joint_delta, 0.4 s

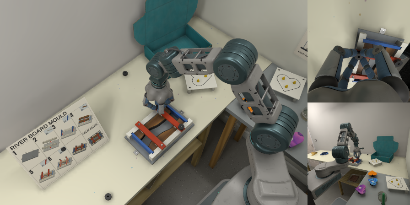R joints 42 -59 35 95 0 49 -134, 588 14 69, 1 0 -100, -88 48 0, 18, tips 0 -19 157, 19 0 156, 0 18 156, -18 0 157. Torso joints 524. Base. Camera 110 435 1049, 43 -35 -83, -65 -76 -1

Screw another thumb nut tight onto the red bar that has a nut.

R488515497505497502994485t500519489i474500484m500474484r527500483 B500500500
